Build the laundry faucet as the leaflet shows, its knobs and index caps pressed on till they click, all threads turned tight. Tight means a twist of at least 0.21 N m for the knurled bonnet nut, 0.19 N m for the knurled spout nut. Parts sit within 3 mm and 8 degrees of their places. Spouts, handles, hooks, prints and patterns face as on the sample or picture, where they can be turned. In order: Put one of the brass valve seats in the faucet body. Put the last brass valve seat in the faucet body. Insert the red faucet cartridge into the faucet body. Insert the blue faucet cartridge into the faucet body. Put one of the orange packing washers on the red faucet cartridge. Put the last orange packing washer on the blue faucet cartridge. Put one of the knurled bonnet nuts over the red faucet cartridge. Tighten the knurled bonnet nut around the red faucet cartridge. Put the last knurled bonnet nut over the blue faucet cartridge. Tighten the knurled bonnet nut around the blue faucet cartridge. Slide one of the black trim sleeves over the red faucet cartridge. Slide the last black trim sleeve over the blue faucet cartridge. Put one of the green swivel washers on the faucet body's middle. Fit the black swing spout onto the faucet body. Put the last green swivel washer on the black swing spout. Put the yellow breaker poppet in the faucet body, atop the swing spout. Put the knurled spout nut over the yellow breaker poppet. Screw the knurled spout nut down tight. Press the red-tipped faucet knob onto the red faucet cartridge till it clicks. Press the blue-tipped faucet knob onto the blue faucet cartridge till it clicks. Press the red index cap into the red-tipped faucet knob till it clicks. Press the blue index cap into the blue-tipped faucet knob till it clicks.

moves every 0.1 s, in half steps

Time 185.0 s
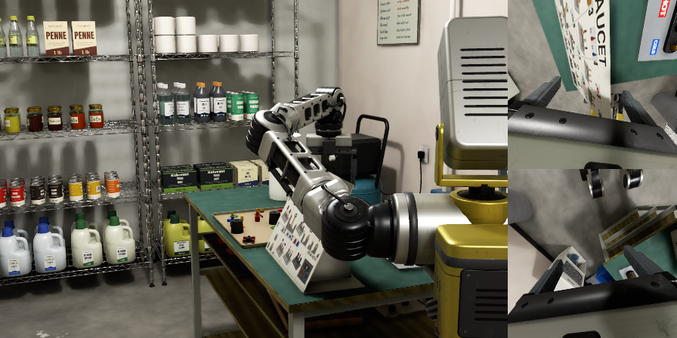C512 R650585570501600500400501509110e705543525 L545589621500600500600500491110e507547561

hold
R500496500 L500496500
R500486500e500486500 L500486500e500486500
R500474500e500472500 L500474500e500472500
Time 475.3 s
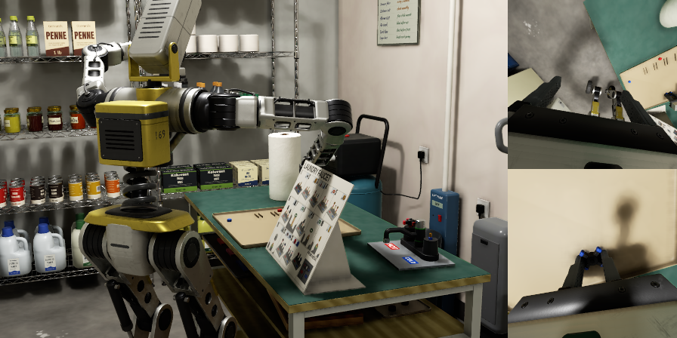C512 R544648715500600500599500516031e555550657 L421551807500600500591500459110e366508762

R513460494498502501500
R529454487498506501500
R550450474500512500500
R568450461500516500500
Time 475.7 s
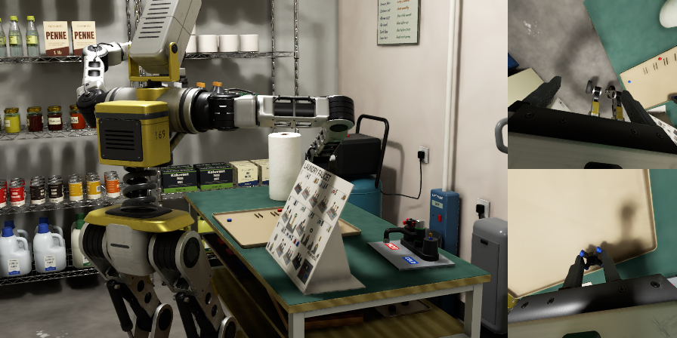C512 R550638712500600500599500511031e555546649 L421551807500600500591500459110e366508762

R575454450500520500500
R577458442500522500500
R576462437500522500500
R575466435500520500500
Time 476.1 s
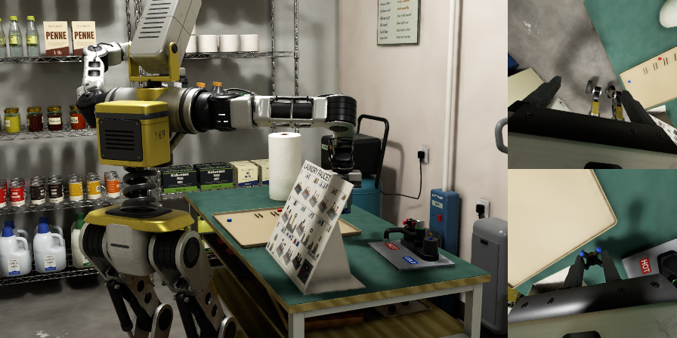C512 R567628700500600501600500495031e554545634 L421551806500600500591500459110e366508762

R575472431498520501500
R574474429497522499500
R573476427499522498500
R572478426500522500500
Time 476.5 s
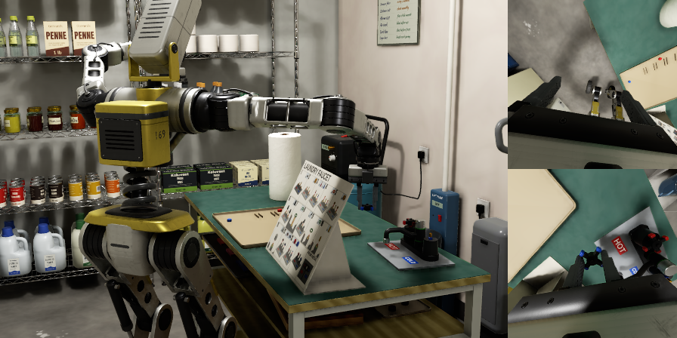C512 R584622684500600500598500479031e551545624 L421551807500600500591500459110e366508762

R571482424500522500500
R571484424499522498500
R570488422499522498500
R569492421499522498500
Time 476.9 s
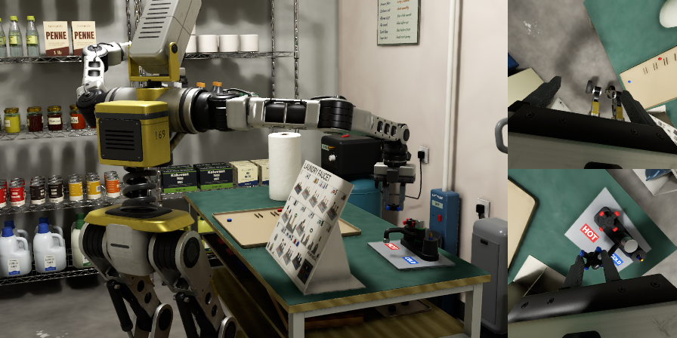C512 R600618668500600500593501463031e549545620 L421551806500600500591500459110e366508762

R569498421499520498500
R567504422500520500500
R559514431500518500500
R548524445499516498500
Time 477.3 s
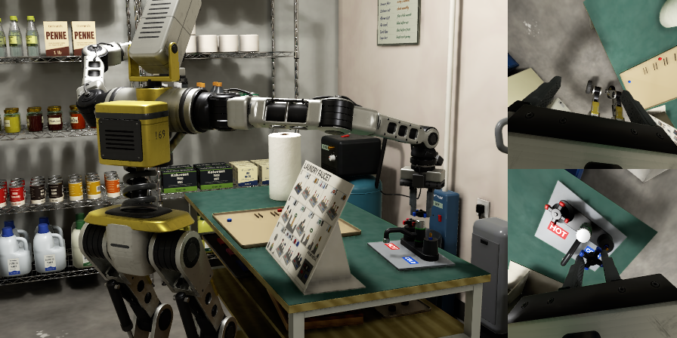C512 R614619651499600501586501449031e550545624 L421551806500600500591500459110e366508762

R530528468499510498500
R515526486499504498500e510502524
R504520495e507500515
R502512499
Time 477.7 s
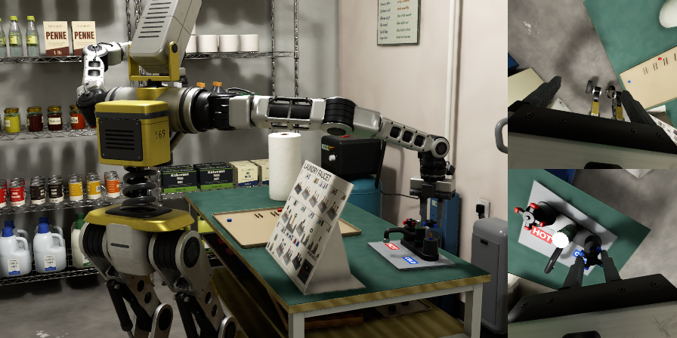C512 R619625647500600500584500445031e552546630 L421551806500600500591500459110e365508762

R500508500500502500500
hold
hold
R500500500
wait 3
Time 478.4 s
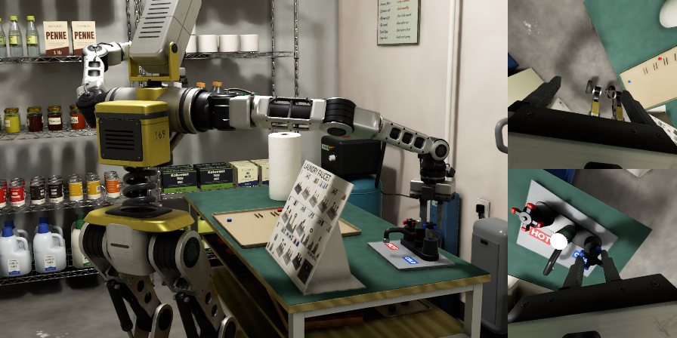C512 R619626646500600500583500444031e553546630 L421551806500600500591500459110e366508762

R499510498
R498520497
R499524498
R500522500
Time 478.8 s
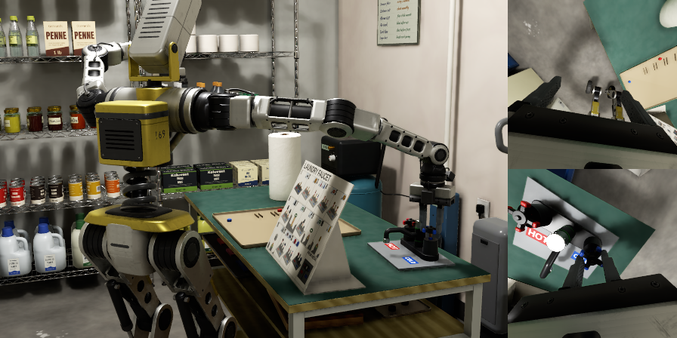C512 R618629646500600500583500444031e553548632 L421551806500600500591500459110e366508762

R500518500
R500514500
hold
hold
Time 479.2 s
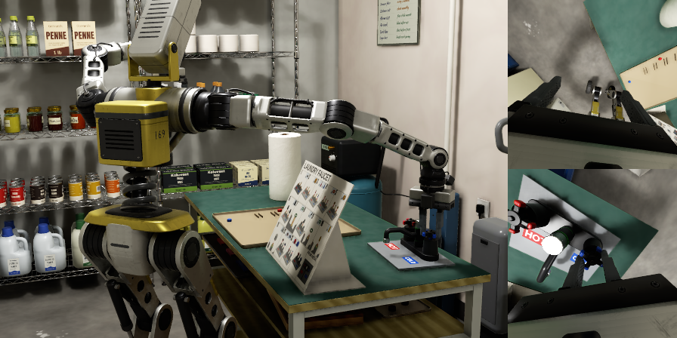C512 R618632646500600500583500444031e553549633 L421551806500600500591500459110e366508762

hold
R500510500
R500514500
R500520500
R500526500
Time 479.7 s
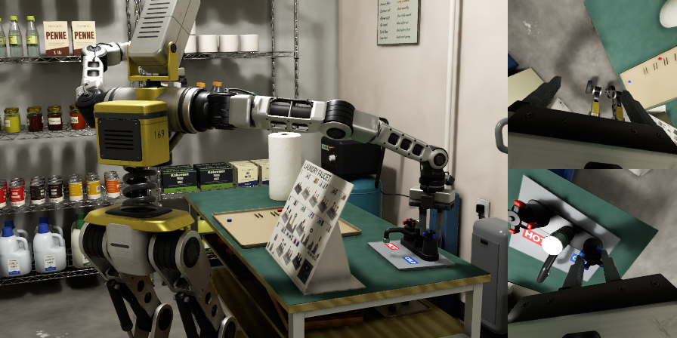C512 R618632646500600500583500444031e553549634 L420551807500600500591500459110e365508762

R500530500
R500534500
hold
R500532500
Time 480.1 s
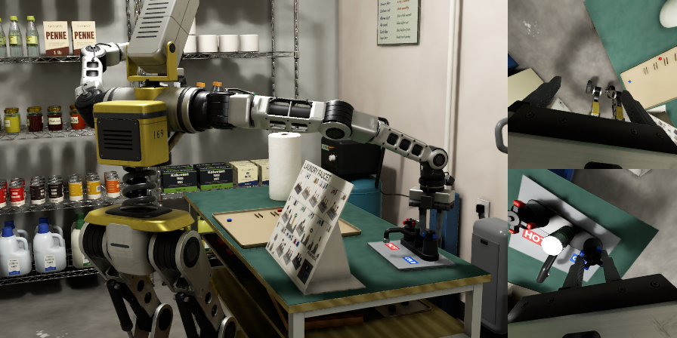C512 R618632646500600500583500444031e553550635 L420551807501600500591499459110e365508762

R500526500
R500518500
R500510500
R500504500
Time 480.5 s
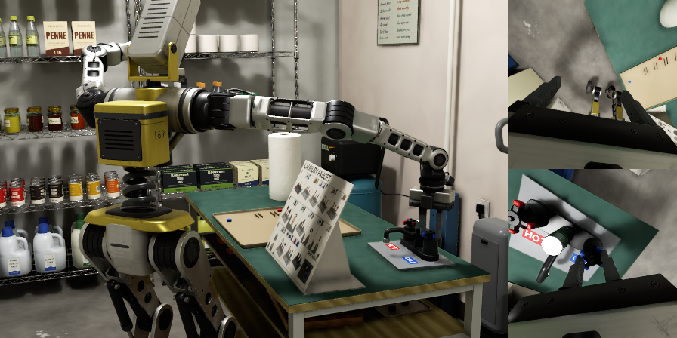C512 R618632646500600500583500444031e553549633 L421551807500600500591500459110e366508762

R500500500
R500498500
hold
hold
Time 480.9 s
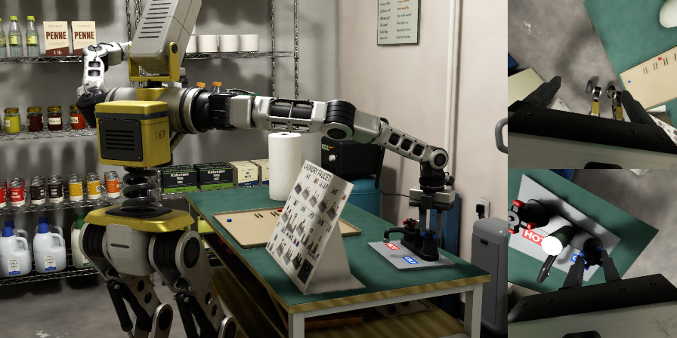C512 R618632646500600500583500444031e553549633 L421551806500600500591500459110e366508762

R500496500500498500510
hold
R500498500
hold
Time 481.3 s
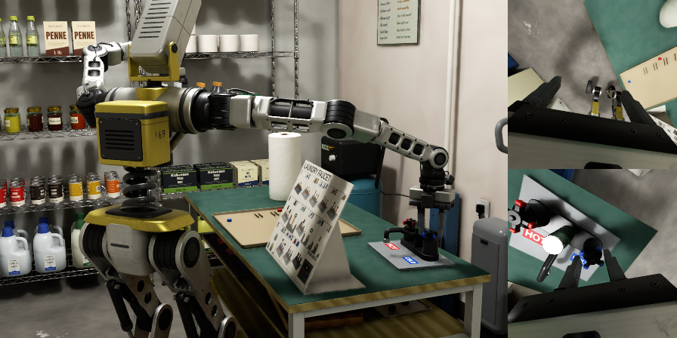C512 R618631646500600500583500445041e553548632 L421551806500600500591500459110e366508762

R500494500
R500478500
R494464509
R485456521500498500500
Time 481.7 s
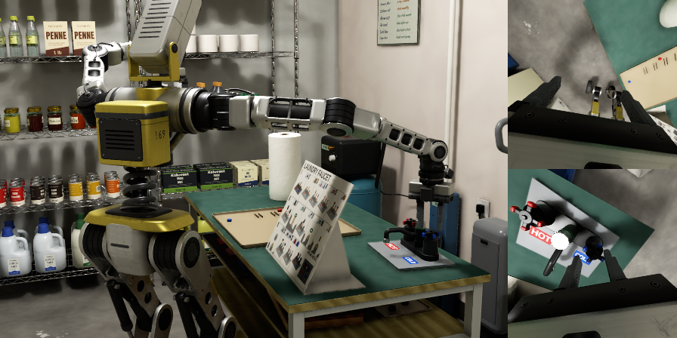C512 R617626648500600500584500445041e552547630 L421551806500600500591500459110e366508762

R469458542500494500487
R453468566502488499500
R444478581503486498500
R439486589503484501500
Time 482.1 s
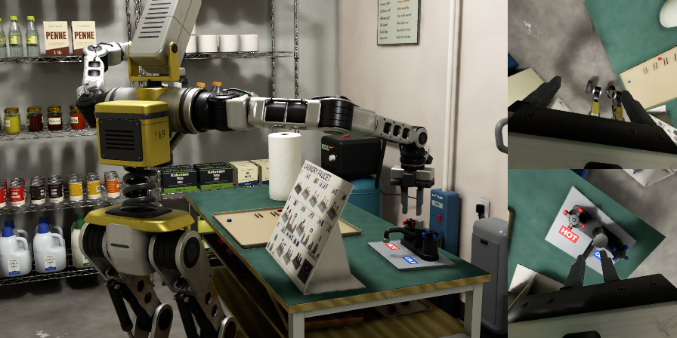C512 R607619662502600502588499453028e549545621 L421551806500600500591500459110e366508762

R439494591503484501500
R436498591504484500500
R436502591504484500500
R439502591504484500500
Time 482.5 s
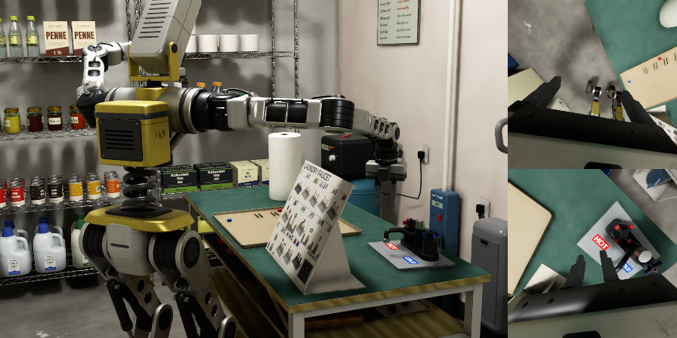C512 R593618682502600504593500464028e550545623 L421551806500600500591500459110e366508762

R439504591503484501500
R437506590503484501500
R437508590504484500500
R437508590504484500500e514492554 Le499500498
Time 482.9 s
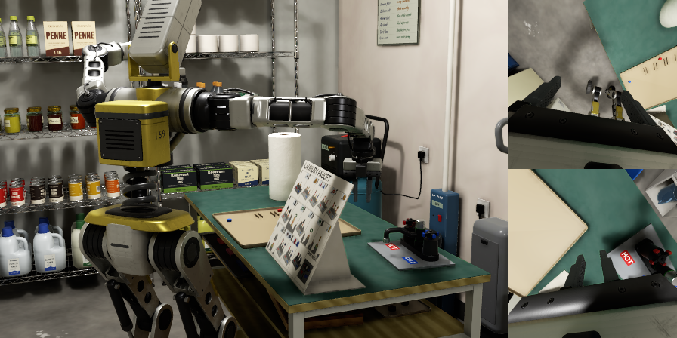C512 R578620702501600507597500476028e553544632 L421551806500600500591500459110e366508762

R437510590503484501500
R437508590503484498500
R437512590504484500500
R437512590503484501500
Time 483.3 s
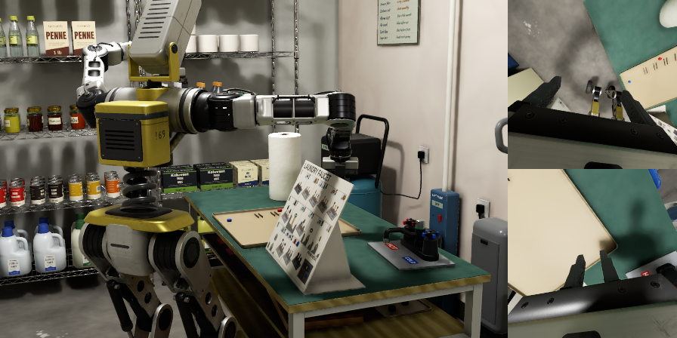C512 R564622721501600509599500488028e555543647 L421551806500600500591500459110e366508762

R437512590503484501500
R439514589504484500500
R439516589504484500500e489500586
R439516589504484500500e482502586
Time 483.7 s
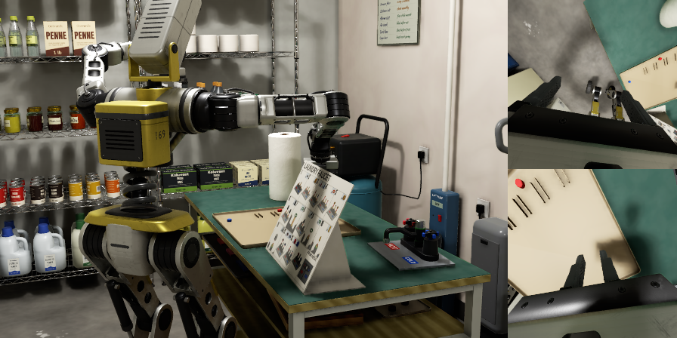C512 R550625741500599511600500501028e554544665 L421551806500600500591500459110e366508762

R437514590504484500500
R436518588503484501500
R439520589504484500500
R441524588504484500500
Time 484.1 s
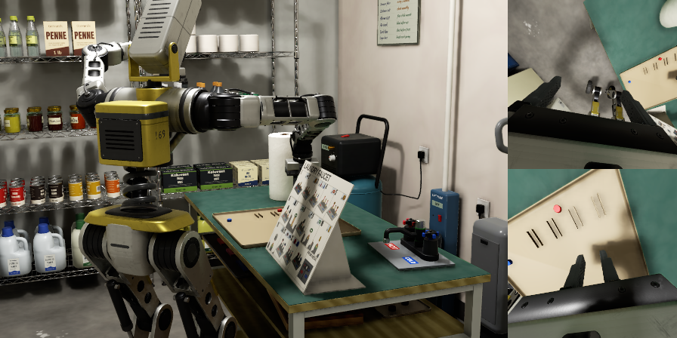C512 R536630761498599514599500513028e547548684 L421551807500600500591500459110e366508762

R440526586504484500500
R440528586504484500500
R444532581503484501500
R453536569503486501500
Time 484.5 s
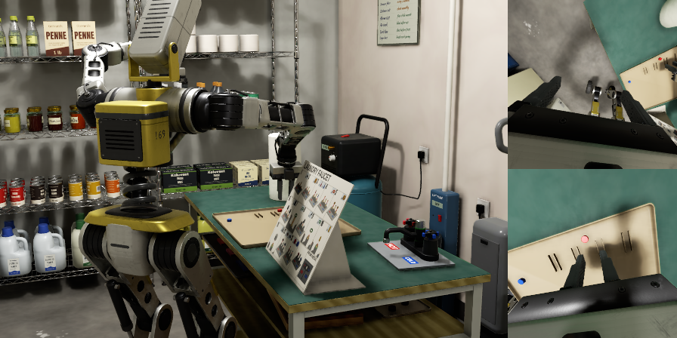C512 R523636779496599515597500525028e533555701 L421551807500600500591500459110e366508762

R466536549503490501500
R482532525
R495526510502498499500
R499516503
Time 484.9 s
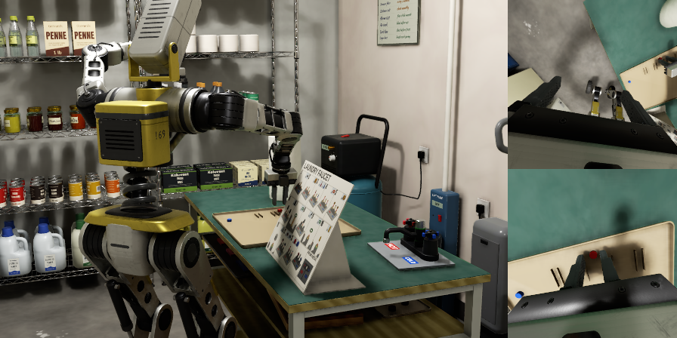C512 R519643784495599516596500528028e524561708 L421551806500600500591500459110e366508762

R500508500
R502504499
hold
R500502500
hold
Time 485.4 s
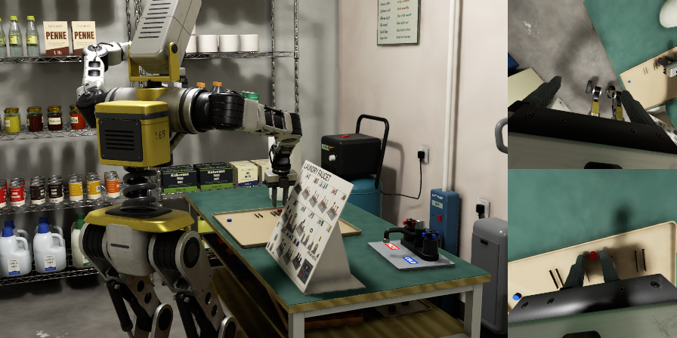C512 R519644784495599516596500528028e524562708 L421551806500600500591500459110e366508762

hold
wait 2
R501510502
R501518502
R498520501
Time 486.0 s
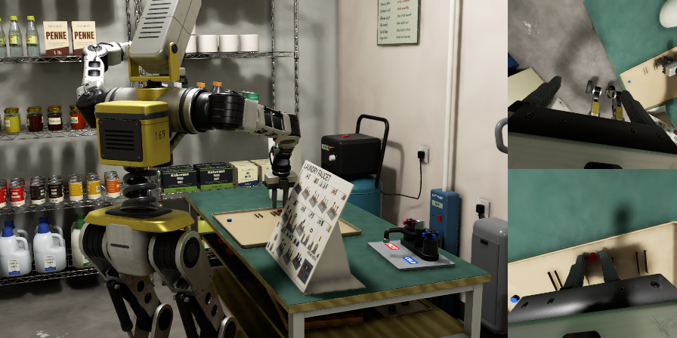C512 R519646784495599516596500528028e522564708 L421551806500600500591500459110e366508762

R500518500
hold
hold
hold
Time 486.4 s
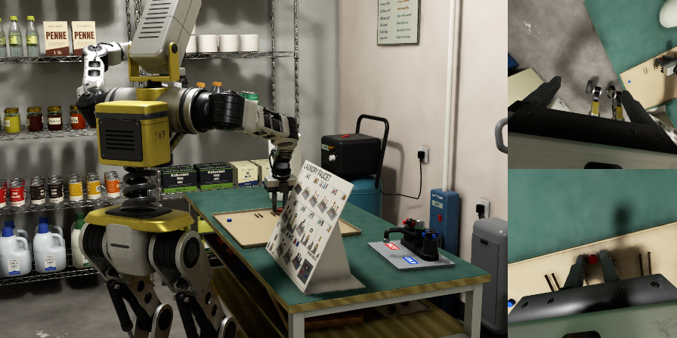C512 R519648784495599516596500528028e521565709 L421551806500600500591500459110e366508762

R500500500500500500472
hold
hold
hold
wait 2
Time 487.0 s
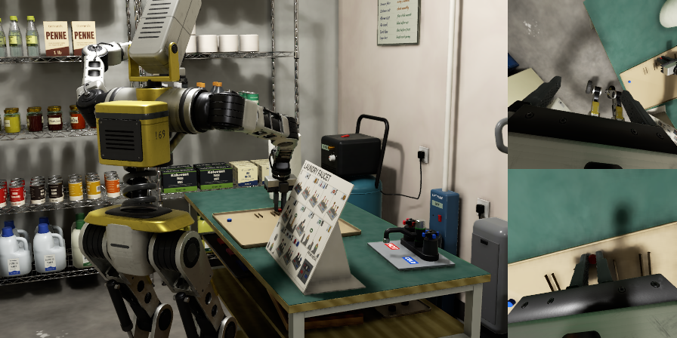C512 R519648784495599516596500528015e521565709 L421551806500600500591500459110e366508762

R500486500
R501470497
R512458488500504500500
R526454473500510500500
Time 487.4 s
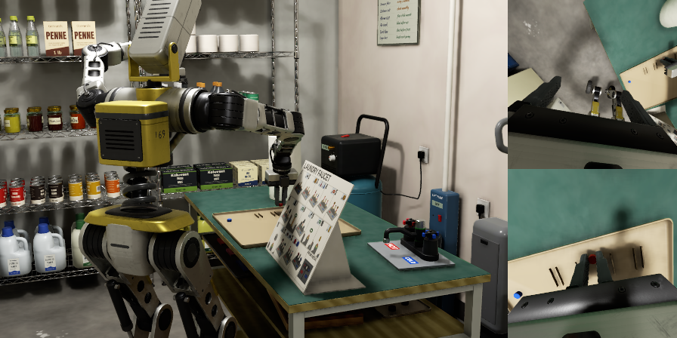C512 R521641782496599517597500526015e525561707 L421551807500600500591500459110e366508762

R541454452501516502500
R555456433501522502500
R565462425498526501500e565458430
R565466423498528501500e555458429
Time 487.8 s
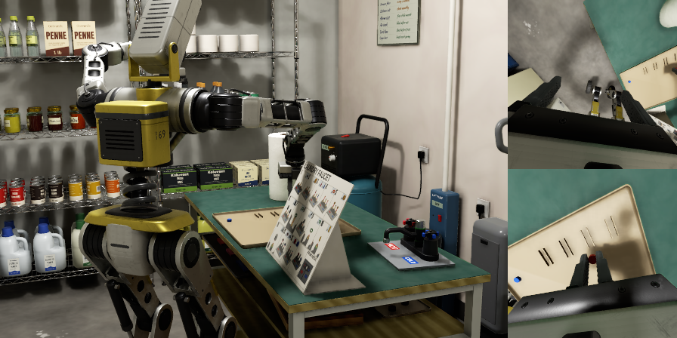C512 R534632768498598518600500509015e541552693 L421551806500600500591500459110e366508762

R567472422498528501500
R569474421498528501500
R569476421498530501500
R567478422499530498500
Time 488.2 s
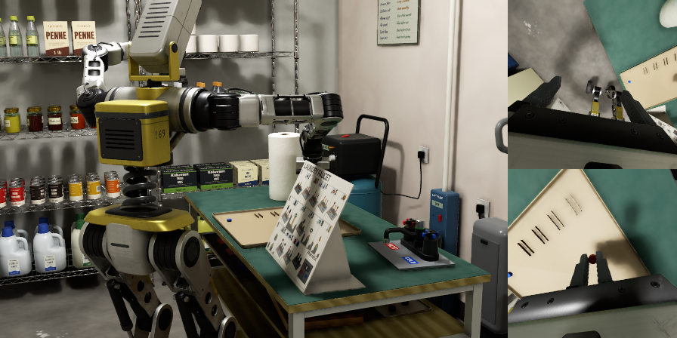C512 R549626750502598517599500486015e550546676 L421551806500600500591500459110e365508762

R568480419499528498500
R569480421500528500500
R570482420498528501500
R569484421498528501500
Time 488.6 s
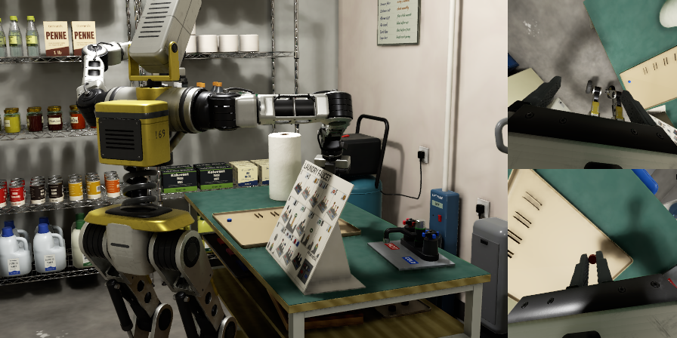C512 R565622733506599516594500465015e555544658 L421551806500600500591500459110e365508762

R568486419500530500500
R569486418500530500500
R569486418500528500500
R570488420500528500500
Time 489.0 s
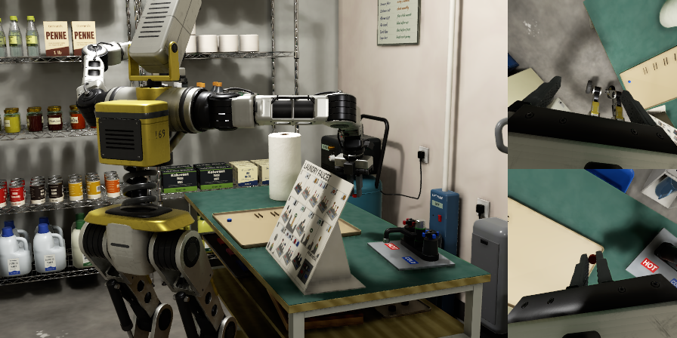C512 R580619715509598515584501445015e555543642 L421551806500600500591500459110e365508762

R570490420499528498500
R569494418499528498500
R569496418500530500500
R569496418500530500500
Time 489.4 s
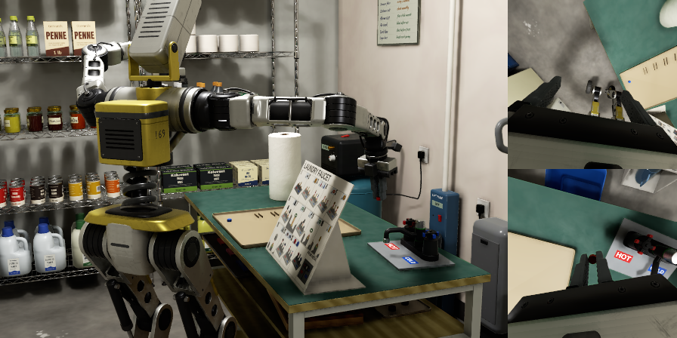C512 R596617697512598513569501428015e553544632 L421551806500600500591500459110e365508762

R569500418498528501500
R568508419498528501500
R560516429499524498500
R547520443501520497500
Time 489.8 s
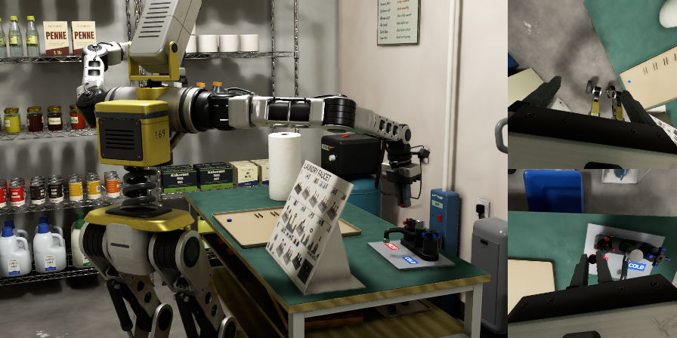C512 R610620681514599509554500416015e552545628 L421551806500600500591500459110e365508762

R530524465499514498500
R516526483
R505520497500502500500
R499514498
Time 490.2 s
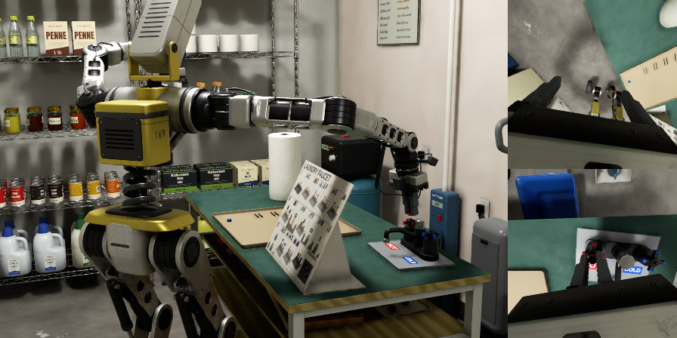C512 R613625677515599509550500413015e552546629 L421551807500600500591500459110e365508762

hold
R500504500
hold
hold
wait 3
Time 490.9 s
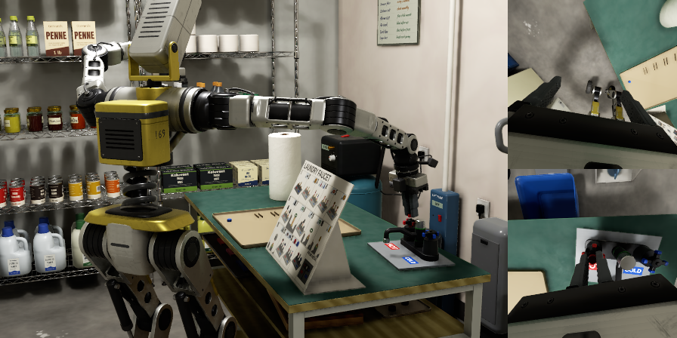C512 R613625677515599509550500413015e552546630 L421551806500600500591500459110e365508762

R500506500
R500512500
R500512500
R500508500
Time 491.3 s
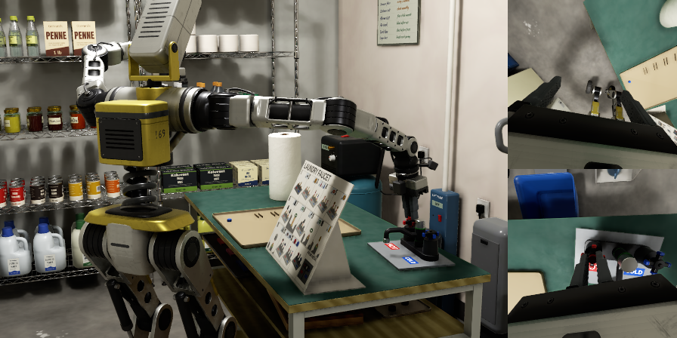C512 R613627677515599509550500413015e553546630 L421551806500600500591500459110e365508762

R500504500
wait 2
R500510500
R500516500
R500522500
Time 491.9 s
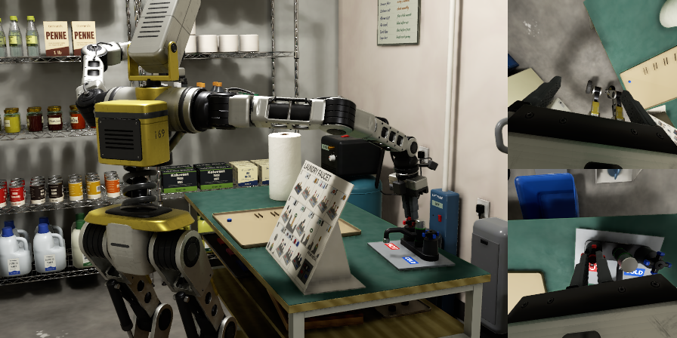C512 R613627677515598509549500413015e553546631 L421551806500600500591500459110e365508762

R500526500
R500532500
R499536498
hold
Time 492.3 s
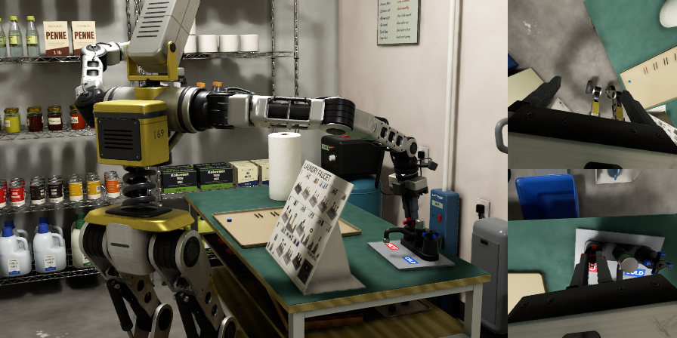C512 R613628677516598509549500413015e553546631 L420551806501600500591500459110e365508762

hold
R500526500
R500518500
R500510500
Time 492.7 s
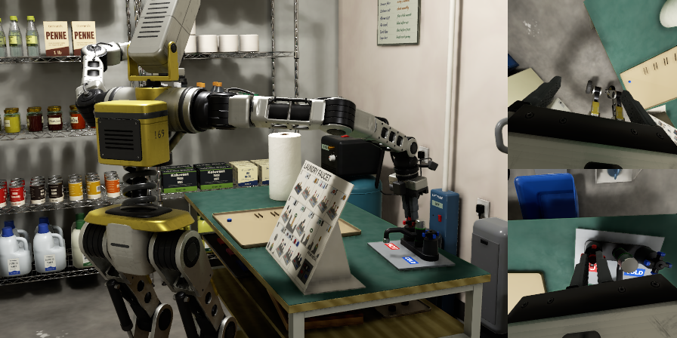C512 R613628677515598509549500413015e553546631 L421551806500600500591500459110e365508762

R500504500
R500500500
R500498500
hold
hold
